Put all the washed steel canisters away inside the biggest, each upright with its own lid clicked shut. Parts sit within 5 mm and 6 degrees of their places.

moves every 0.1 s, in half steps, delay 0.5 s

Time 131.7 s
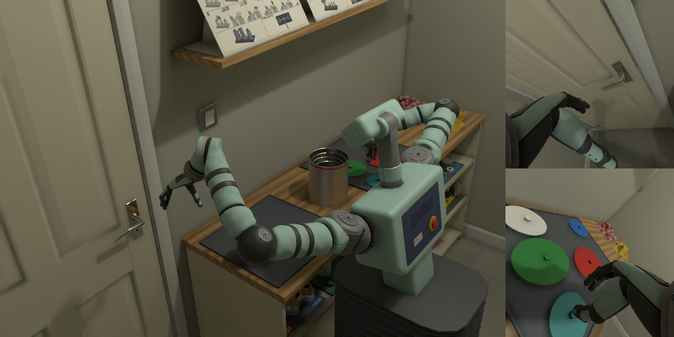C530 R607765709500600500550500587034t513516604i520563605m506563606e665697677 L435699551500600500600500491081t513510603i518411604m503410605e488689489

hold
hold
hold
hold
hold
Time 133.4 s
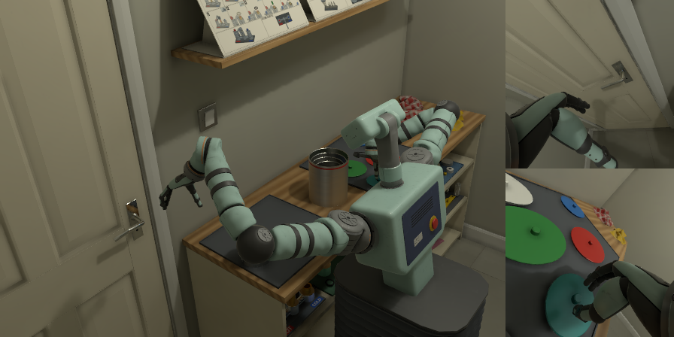C530 R614779706500600500558500582033t513516604i520562605m506562606e665698677 L435699551500600500600500491081t513510603i518411604m503410605e488689489

Rt500506500i500494500m500494500
Rt500506500i500494500m500494500
Rt500504500i500494500m500494500
Rt500504499i500498499m499498499
Rt500510497i499496498m499496497
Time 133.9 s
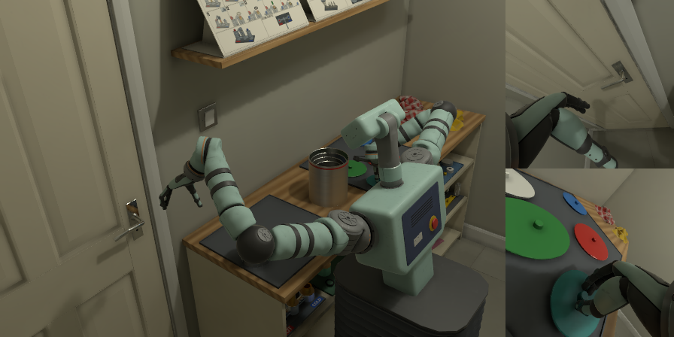C530 R614783707500600500558500582018t513523605i520555606m506553606e663699679 L435699551500600500600500491081t513510603i518411604m503410605e488689489

R500500498t501516494i498494497m499493496
Rt502519493i498492497m499492496
hold
Ri498491497m500491496
R502488500
R500478500
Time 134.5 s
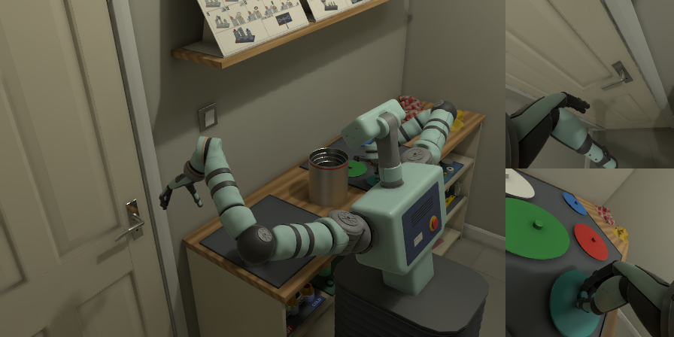C530 R614783707500600500558500582010t513526605i521549606m505548606e663699679 L435699551500600500600500491081t513510603i518411604m503410605e488689489

R498460500500498500500
R496440501
R485422505500494500500
R472410509500488500500
R456408514500484500500
R446410514500482500500
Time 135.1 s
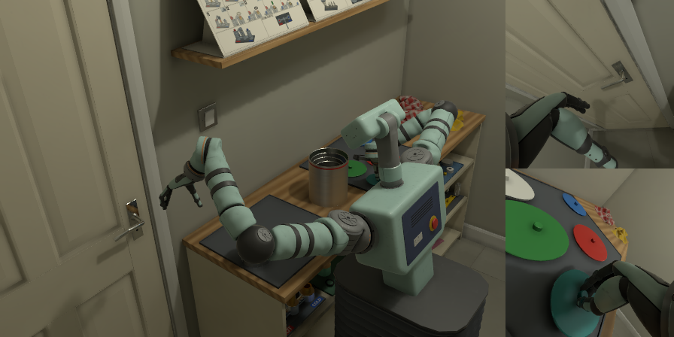C530 R614782707500600500558500582008t513528605i520549606m506548606e663699678 L435699551500600500600500491081t513510603i518411604m503410605e488689489

R441410508500480500500
R438410502502478500500
R435414491502476500500e458478518
R431420478500474500500e454472517
R423438468500470500500
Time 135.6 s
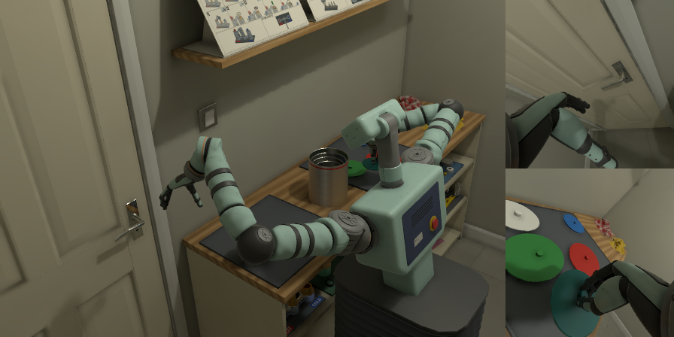C530 R607760709500600500550500586008t513528605i520549606m506548606e666696675 L435699551500600500600500491081t513510603i518411604m503410605e488689489

R414462460500466500500
R410482451500464500500
R409494445500464502500
R412500439500464502500
R417502434500464502500
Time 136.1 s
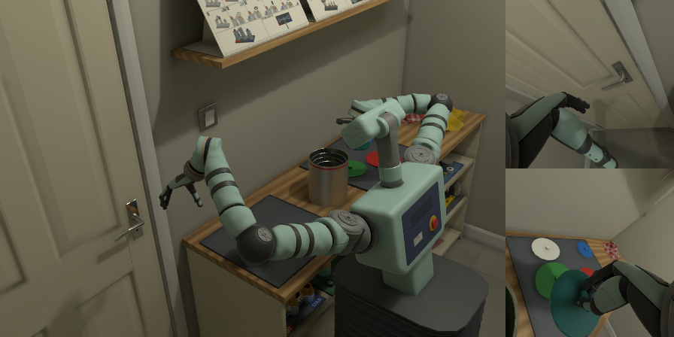C530 R591739709500600500533500594008t513528605i520549606m506548606e657691680 L435699551500600500600500491081t513510603i518411604m503410605e488689489

R421502429500462502500
R426502424500462502500
R430504421498464502500
R433502417498462502500
R440502412500462502500t500517494
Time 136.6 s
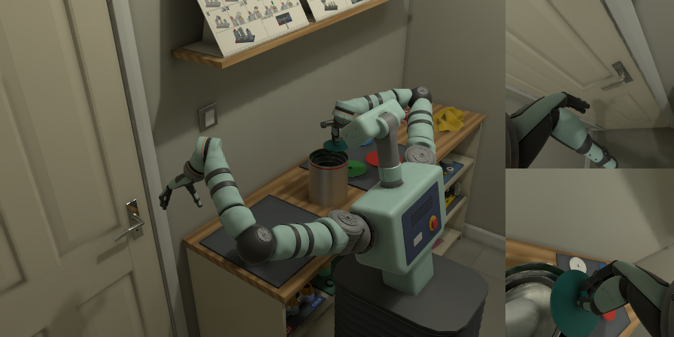C530 R564732694501600500497500600008t513528605i520549606m506548606e639686685 L435699551500600500600500491081t513510603i518411604m503410605e488689489

R447504410500464502500
R452508406498462502500
R458510406498462502500
R464512405498462502500
R467516403498462502500
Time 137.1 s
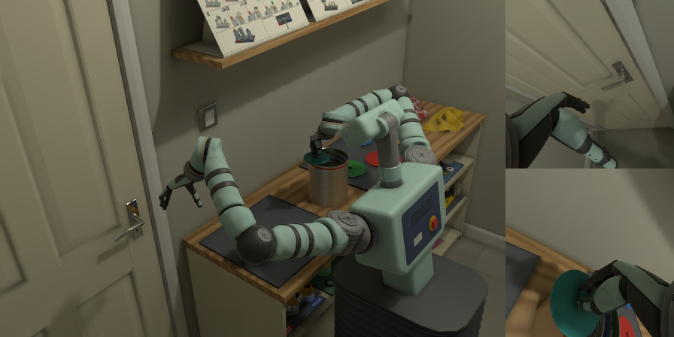C530 R543733673501600501462500593008t513528605i520549606m506548606e619684685 L435699551500600500600500491081t513510603i518411604m503410605e488689489

R465518403498464502500
R458518406498464502500
R446518414498466502500
R432518423498468502500
R425516428498472502500
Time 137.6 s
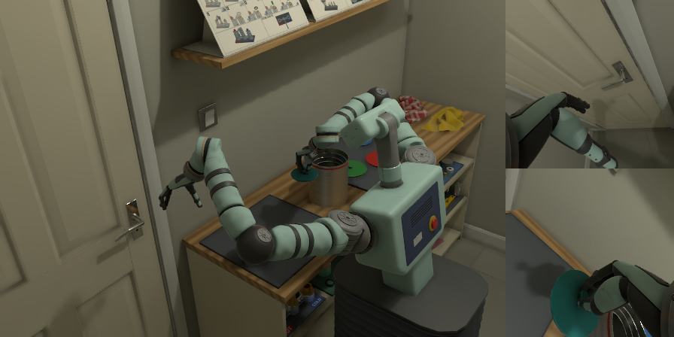C530 R530735647501600501432500573008t513528605i520549606m506548606e600683681 L435699551500600500600500491081t513510603i518411604m503410605e488689489

R422516431498474502500
R422516431498476502500
R422516431499476504500e437540446
R424518433499478504500
R428522441497482504500
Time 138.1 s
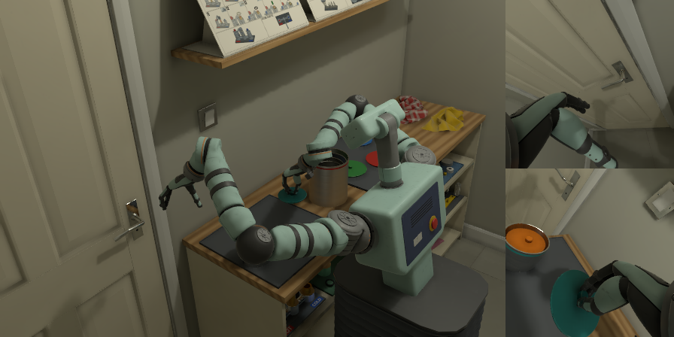C530 R517740624501600501413500550008t513528605i520549606m506548606e579686671 L435699551500600500600500491081t513510603i518411604m503410605e488689489

R444526452497486504500
R460530465499488504500
R475526481
R489518492498498502500
R498508498
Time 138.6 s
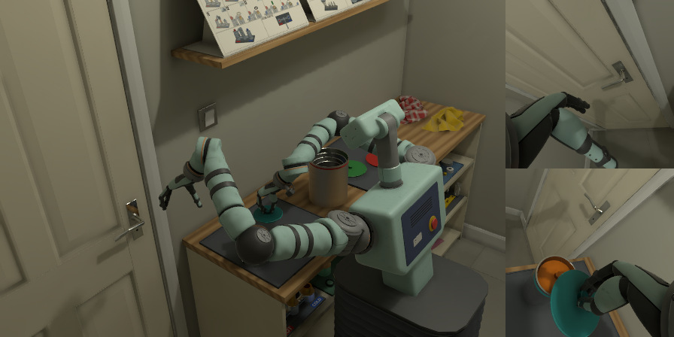C530 R493746603501600501403501526008t513528605i520549606m506548606e561694656 L435699551500600500600500491081t513510603i518411604m503410605e488689489

hold
R502498500500500502500
hold
hold
R504496501
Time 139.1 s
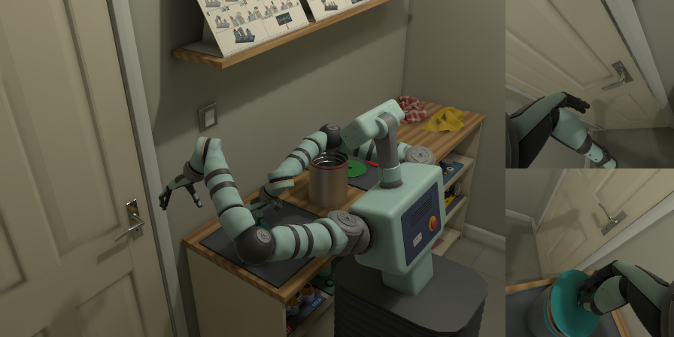C530 R483753594501600501402501518008t512528605i520549606m506548606e555700647 L435699551500600500600500491081t513510603i518411604m503410605e488689489

Rt502517494m498490495
R504500503502500502500
R505506505504500503500
R505512505502500502500
R504516503
R504516503
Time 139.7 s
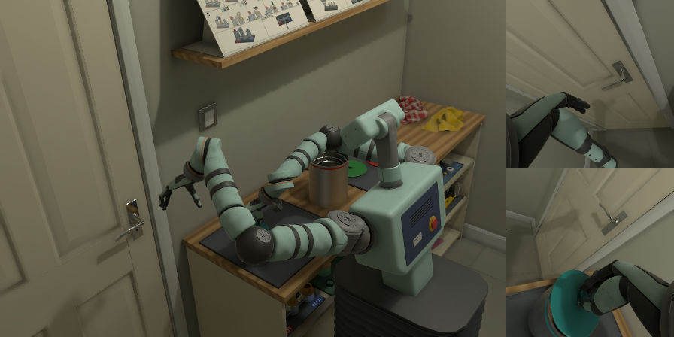C530 R482754594500600500402500517008t512528605i520549606m506548606e555701647 L435699551500600500600500491081t513510603i518411604m503410605e488689489

R504514501m501492496
R502512500
R502518500502500500500
hold
hold
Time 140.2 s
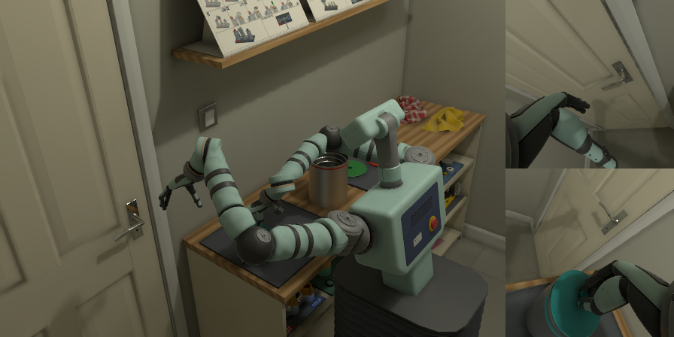C530 R483757595498600501402498517007t513528605i520549606m504547605e555702647 L435699551500600500600500491081t513510603i518411604m503410605e488689489

hold
hold
R502510500
R502502500
R502484500
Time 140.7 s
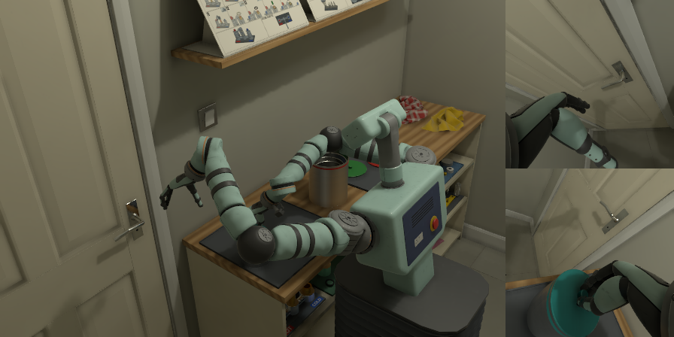C530 R483758595498600502402498517007t514529604i520550606m505548605e554703647 L435699551500600500600500491081t513510603i518411604m503410605e488689489

R504464501e504490503
R509438504
R516424511500502502500
R532418531500508502500
R547424550500512500500
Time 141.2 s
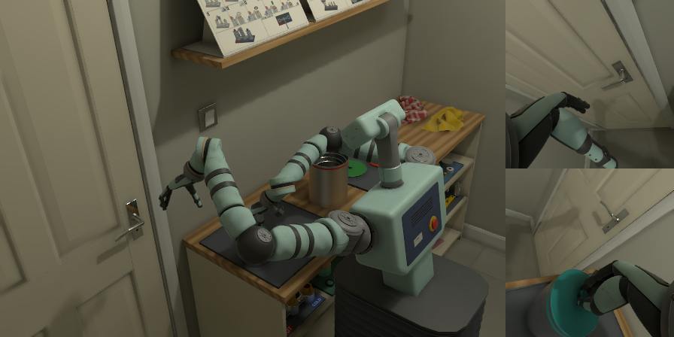C530 R483758595499600502402498517007t514528605i520549606m505547605e554703647 L435699551500600500600500491081t513510603i518411604m503410605e488689489

R558438567498514498500
R566450577498518498500
R569452581500520498500
R570452579500522498500e565476554
R568452577500522498500e566480548
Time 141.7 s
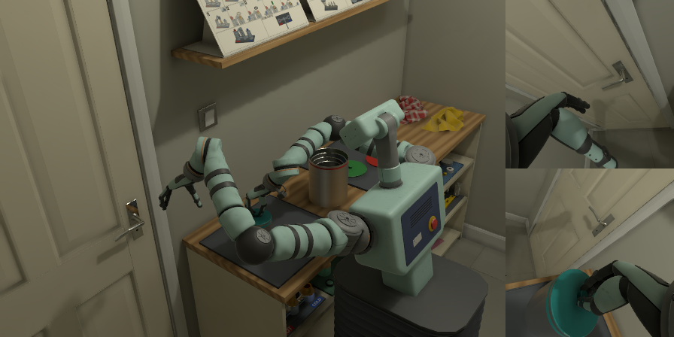C530 R487741600497600502402497521007t513528605i520549606m505548606e559694651 L435699551500600500600500491081t513510603i518411604m503410605e488689489

R568454579500524498500
R569452581500526498500
R567452583500526498500
R558452585500528498500
R549452590500530498500
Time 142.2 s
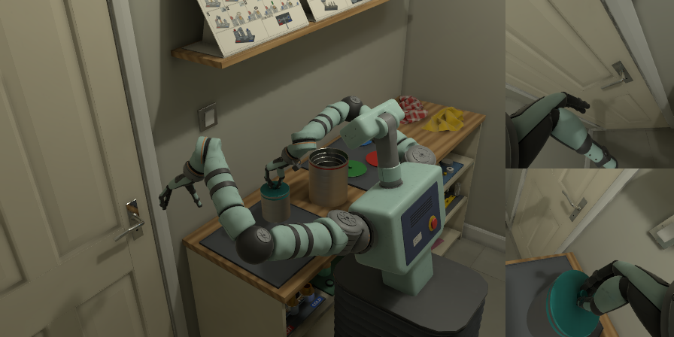C530 R504729621498600501408498538007t513528605i520549606m505548605e575684667 L435699551500600500600500491081t513510603i518411604m503410605e488689489

R535454597500530498500
R526456601500530498500
R533458601500530500500
R546462597500530500500
R566470585500530500500
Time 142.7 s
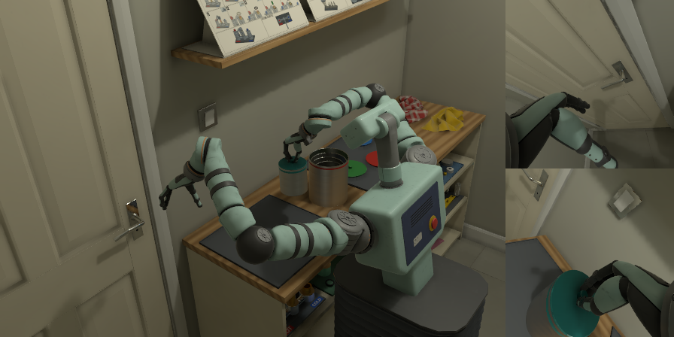C530 R521717645499600501420498560007t513528605i520549606m505548606e597677677 L435699551500600500600500491081t513510603i518411604m503410605e488689489

R584476570500532500500
R593480556500530498500
R593484545500528498500
R581498535500524498500
R562510525500520500500t502518494
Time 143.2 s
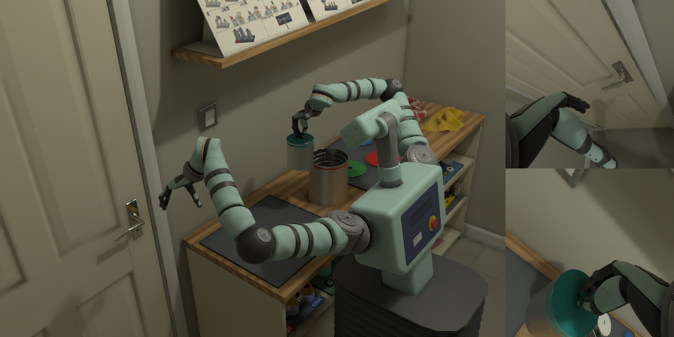C530 R531707671500600500440500580007t513528605i520549606m505548606e613675680 L435699551500600500600500491081t513510603i518411604m503410605e488689489

R540514514500512500500
R521510506500506498500
R510502502
hold
hold
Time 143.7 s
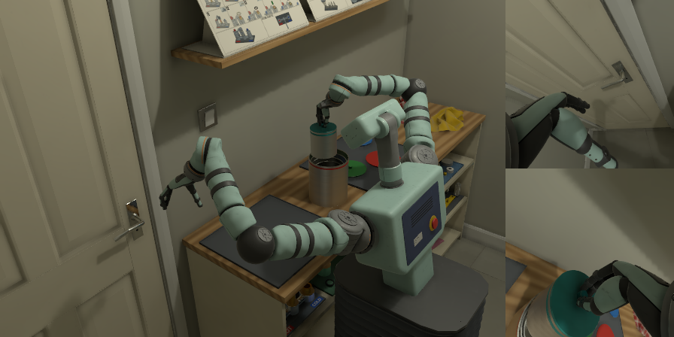C530 R552705684499600500460500592007t513528605i520549606m505548605e633676681 L435699551500600500600500491081t513510603i518411604m503410605e488689489

hold
hold
hold
hold
hold
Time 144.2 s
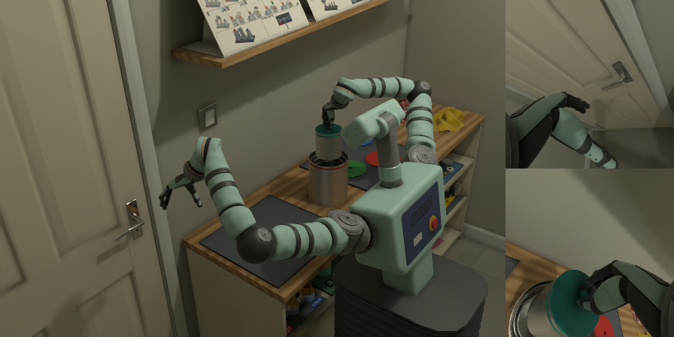C530 R558709686500600500465500594007t514528605i520549606m505548606e638678681 L435699551500600500600500491081t513510603i518411604m503410605e488689489

hold
hold
R504496499
R505500497
R505506497504500501500
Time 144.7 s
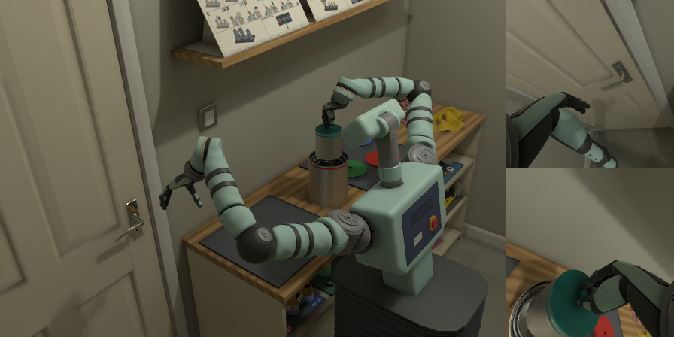C530 R558709686500600500465500594007t514528605i520549606m505548606e638678681 L435699551500600500600500491081t513510603i518411604m503410605e488689489

R505514497
R504520499502500498500
R504530499
R502542498502500500500
R502556498
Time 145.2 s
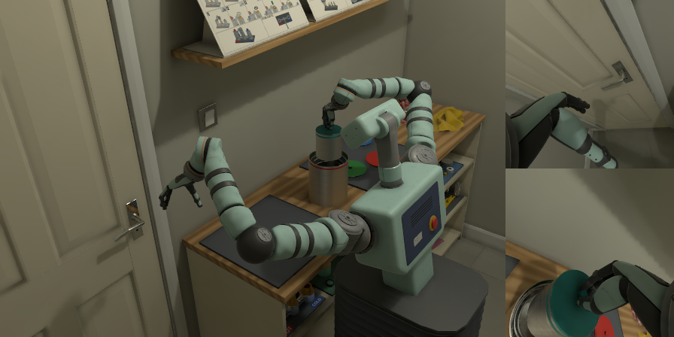C530 R558710686500600501465499594007t514528605i520549606m505548606e638679681 L435699551500600500600500491081t513510603i518411604m503410605e488689489

R502568498
R502574498
R502576498
R502576498
R502574500
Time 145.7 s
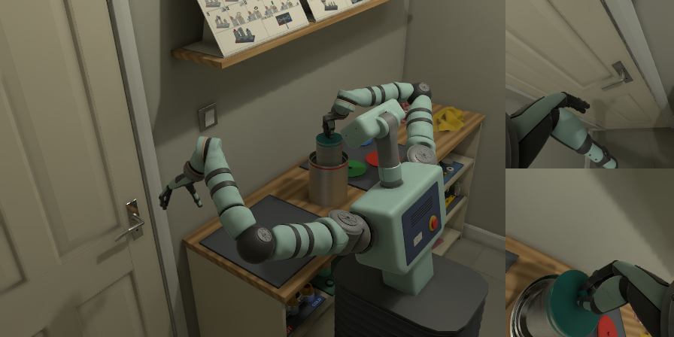C530 R558718686500600503465497594007t514528605i520549606m505548606e639681682 L435699551500600500600500491081t513510603i518411604m503410605e488689489

R500566500
R502554498
R502538498
R502522498
R502510498
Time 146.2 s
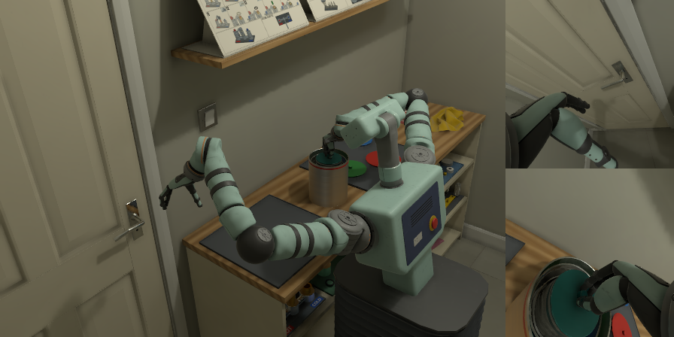C530 R558743686500600503465497594007t514528605i520550606m505548606e638688686 L435699551500600500600500491081t513510603i518411604m503410605e488689489

hold
hold
hold
R502500498t501513496i499493498m499493497
R502498498t500505499i500498499m500498499
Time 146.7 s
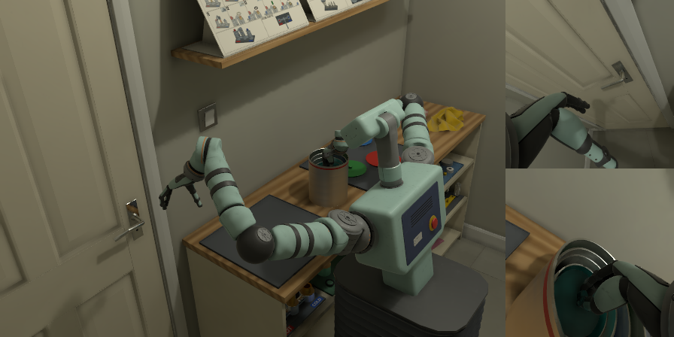C530 R558755686500600503465497594007t514528605i520549606m505548606e635694688 L435699551500600500600500491081t513510603i518411604m503410605e488689489

R502490498t500499500i500501500m500501500
R502480498t500498500i499501500m501502500
R502460498t500498500i499502500m500502500
R502444498t500498500i500502500m500503500
R502426500t500493500i500507500m500508500
R503416507500502500500t499489499i500511499m500512499
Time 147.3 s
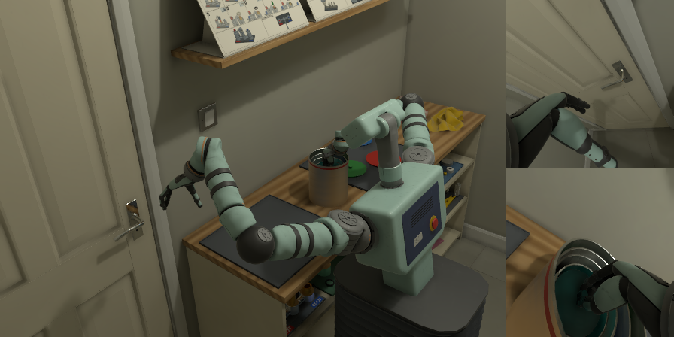C530 R558755686500600503465497594007t514529605i520550606m505548606e635694688 L435699551500600500600500491081t513510603i518411604m503410605e488689489

R506426522500504500500t499491499
R507446538500508500500
R508472563500510500500t500498500i500502500
R510498582500512500500
R512518592500514500500
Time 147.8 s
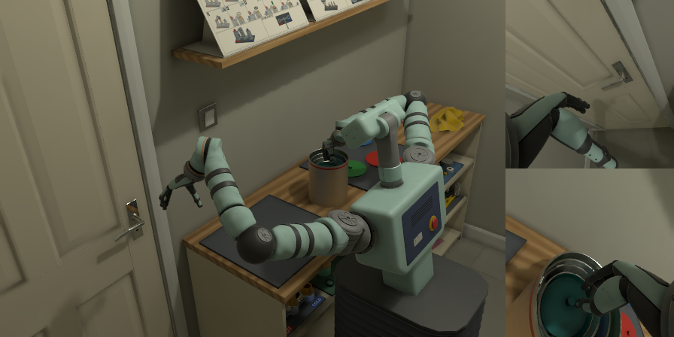C530 R558743686500600503465497594015t513525605i520553606m505552606e637690686 L435699551500600500600500491081t513510603i518411604m503410605e488689489

R513530597500512502500
R512542592500510502500
R513552588500510500500
R511558586502510500500
R509560584502508500500
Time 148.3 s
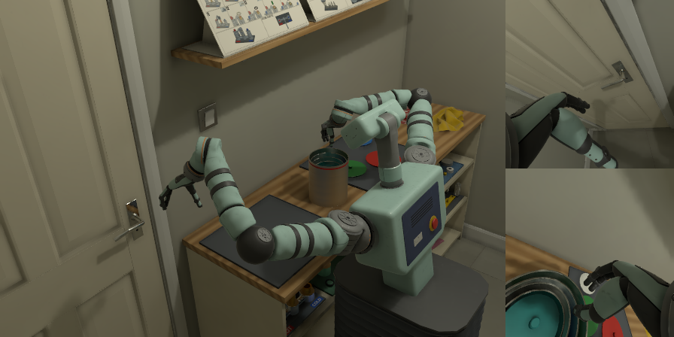C530 R559732700500600502473498596034t513516604i520563605m505562605e641688685 L435699551500600500600500491081t513510603i518411604m503410605e488689489

R510562582502506500500
R510564580502506502500
R510564580502506502500
R510564580502504500500
R509564575502504500500
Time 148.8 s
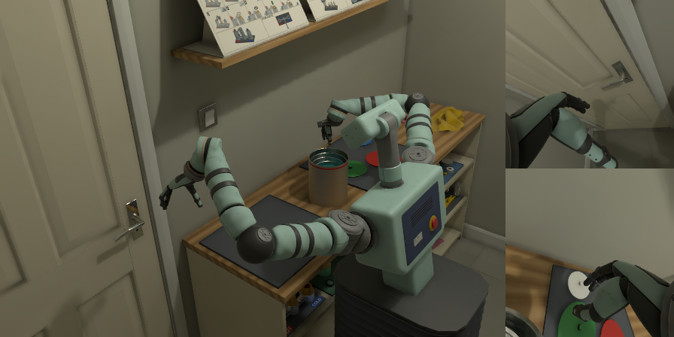C530 R562745725501600501483500599034t513516604i520562605m505562605e640694687 L435699551500600500600500491081t513510603i518411604m503410605e488689489

R509562567502504502500
R508556549
R506548532502502500500
R503534517
R500520508
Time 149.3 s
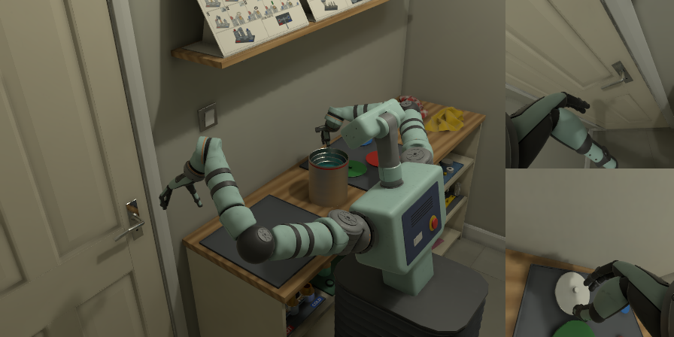C530 R564762748501600500489500599034t513516604i520562605m505562605e632704691 L435699551500600500600500491081t513510603i518411604m503410605e488689489

R502510502
hold
hold
hold
R502500498t500506500i500495500m500496500
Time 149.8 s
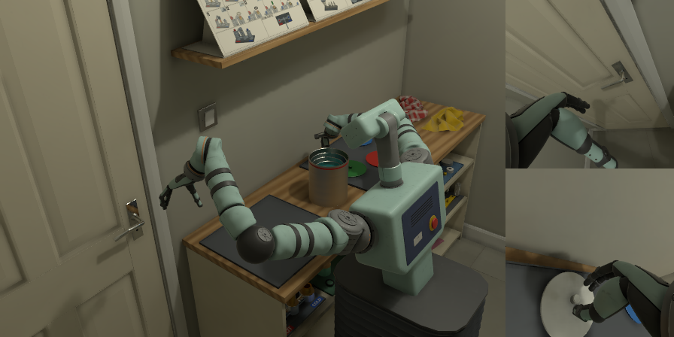C530 R565777761500600500491500600034t513516604i520562605m505562605e625713693 L435699551500600500600500491081t513510603i518411604m503410605e488689489

R502506498
R502514498i500495500m500496500
R502518498t500505500i500495500m500496500
R502516498t500504500i500495500m500496500
R502510498t500504500i500495500m500496500
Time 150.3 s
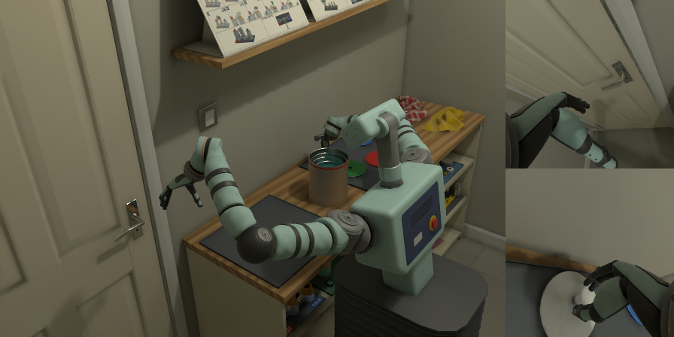C530 R565778762500600500491500600033t513516604i520562605m505562605e624714693 L435699551500600500600500491081t513510603i518411604m503410605e488689489

Rt500504500i500495500m500496500
Rt500504500i500495500m500496500
Rt500504500i500495500m500496500
Rt500501500i500495500m500496500
Ri500500499m500496501
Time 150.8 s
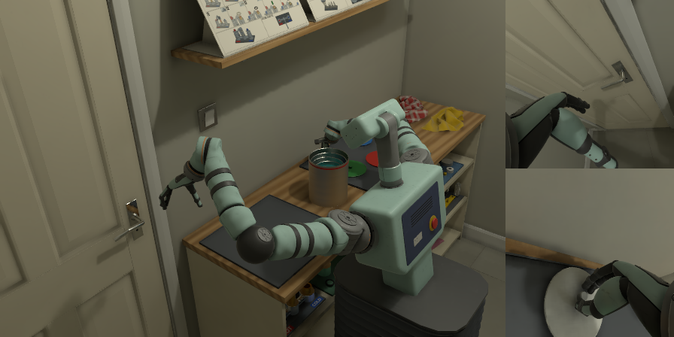C530 R565783762500600500491500600018t513524605i520554605m505556605e624716693 L435699551500600500600500491081t513510603i518411604m503410605e488689489

Rt500500499i500500499m500496500
Rt500502499i499499499m500499500
Rt500508498i499494499m500498498
Rt501513497i499492499m500497498
Rm500496498
R502488498i499493498
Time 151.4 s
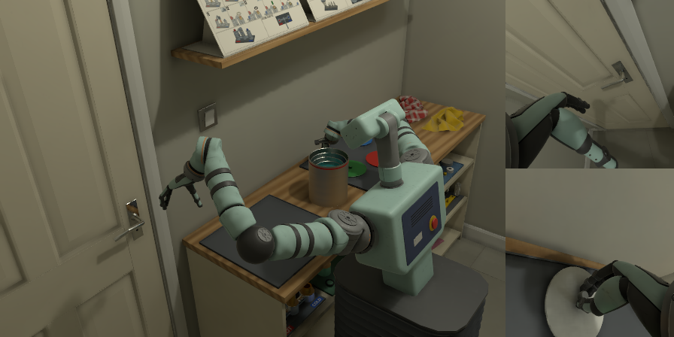C530 R566783762500600500491500600011t513526605i520549606m505550605e624717693 L435699551500600500600500491081t513510603i518411604m503410605e488689489

R502476498m499495498
R500456498i498493497
R500438498t501512496
R502432498
R503434496
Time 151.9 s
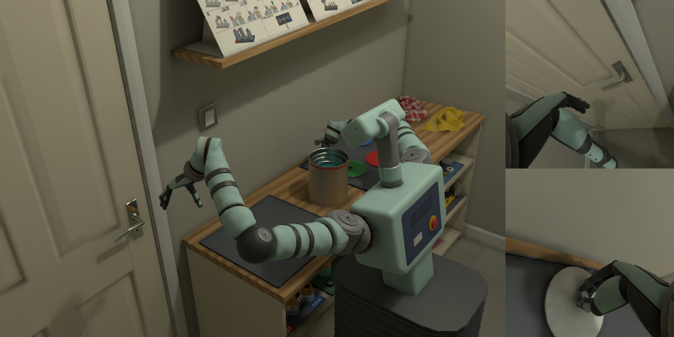C530 R565783762500600500491500600008t513528605i521548606m506549605e624716693 L435699551500600500600500491081t513510603i518411604m503410605e488689489

R503450496t502513496
R500470498
R500484500i498492497m500495497
hold
Rt502514495m500494497
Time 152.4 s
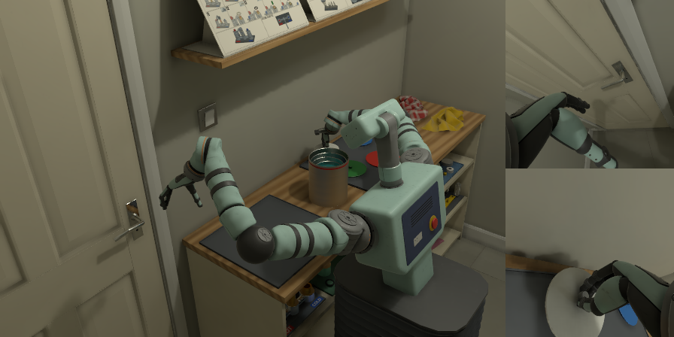C530 R566771762500600500491500600008t512528605i521548606m505549605e626711693 L435699551500600500600500491081t513510603i518411604m503410605e488689489

hold
hold
Ri498491497 B500493500
Rt502515495 B500479500
R507502504500500502500 B500466499
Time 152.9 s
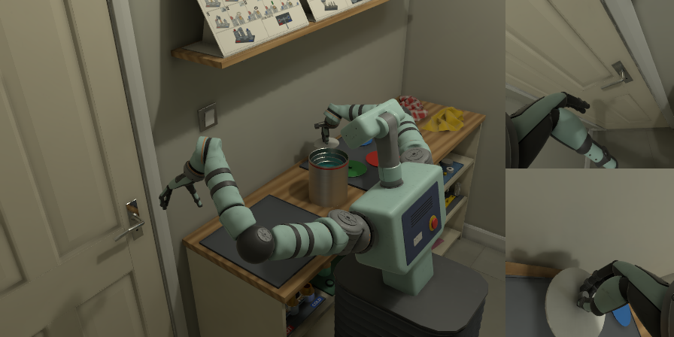C530 R565764762500600500491500600008t513528605i520548606m505549605e626707692 L435699551500600500600500491081t513510603i518411604m503410605e488689489

B500455498
B500446498
B500442499
B501442499
B501445499
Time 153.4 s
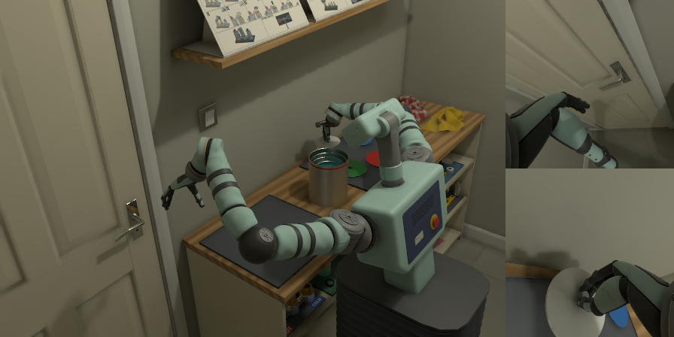C530 R567763763501600501491499600007t513528604i520548606m505549605e629707695 L436700552501600501600499492081t513510603i518411604m503410605e491689492

B500452499
B500462499
B500475499
B500489499
hold
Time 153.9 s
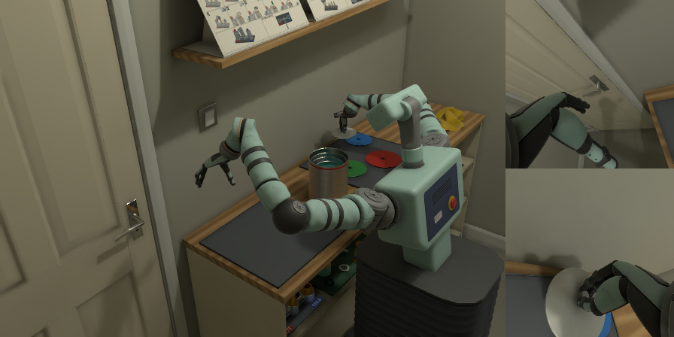C530 R589765787499600500492500600007t513528604i520548606m505549605e650707717 L458699577500600500600500491081t513510603i518411604m503410605e510689514

hold
hold
hold
hold
hold
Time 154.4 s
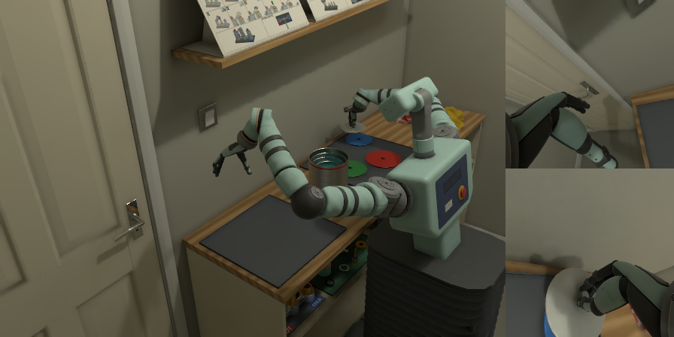C530 R602765800499600500492500600007t513528604i520548606m505549605e662707730 L470698591500600500600500491081t513510603i518411604m503410605e521689527

hold
hold
R498492489
R494490478500498500500
R489484463500494500500
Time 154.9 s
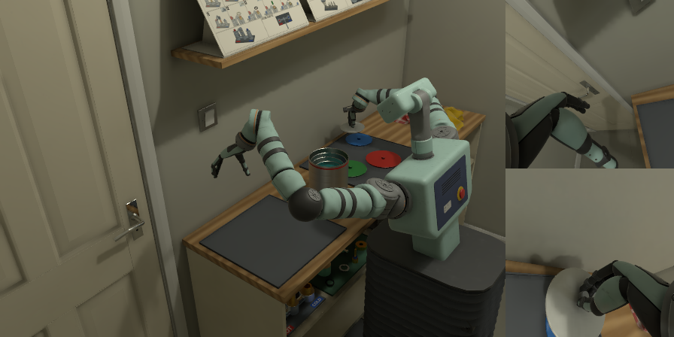C530 R602764800499600500492500600007t513528604i520548606m505549605e662708730 L469699591500600500600500490081t513510603i518411604m503410605e521689528

R482476447500492500500
R474468427500490500500
R467464412500488500500
R463460403498486500500
R463460401498484500500
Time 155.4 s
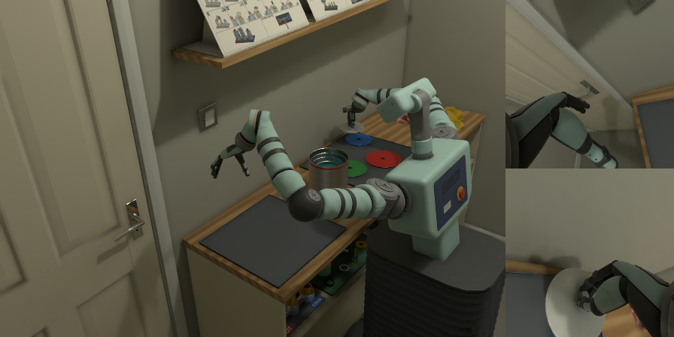C530 R600763797500600500491500600007t513528604i520548606m505549605e663707730 L469699591500600500600500491081t513510603i518411604m503410605e521689528

R463460401498482500500
R463460401498482500500
R461460400498480500500
R461458400498480500500
R463458401498478500500
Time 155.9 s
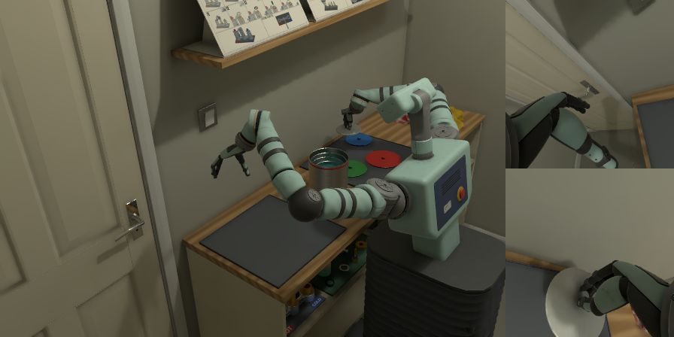C530 R592755774500600501480499598007t513528604i520548606m505549605e668700728 L469699590500600500600500491081t513510603i518411604m503410605e521689528

R463460401498478500500
R461460400498476500500
R461460400498476500500
R462464398498474500500
R462470398498472500500
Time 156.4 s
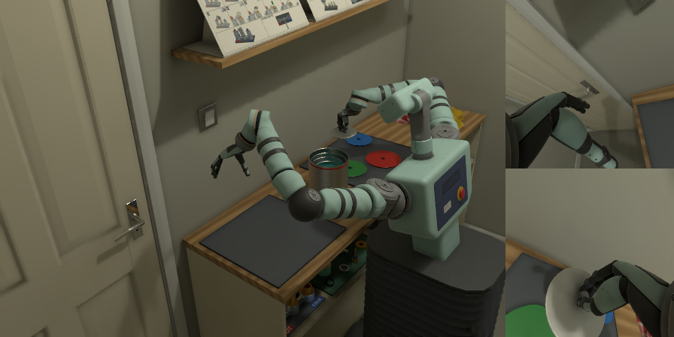C530 R582745750500600501464499593007t513528604i520548606m505549605e666695726 L469699591500600500600500491081t513510603i518411604m503410605e521689528

R462476396498472500500
R462480396498472500500
R464482399498472500500
R466488405500472500500t501514495i498490496
R471500421500476502500
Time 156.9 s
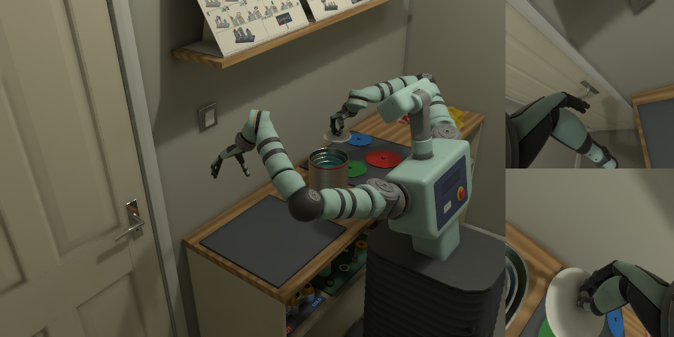C530 R570735720500600501442499581007t513528604i520548606m505549605e657689725 L469699590500600500600500491081t513510603i518411604m503410605e521689528

R480512439498482502500
R489516463498488500500
R495512483
R500506492500498502500
hold
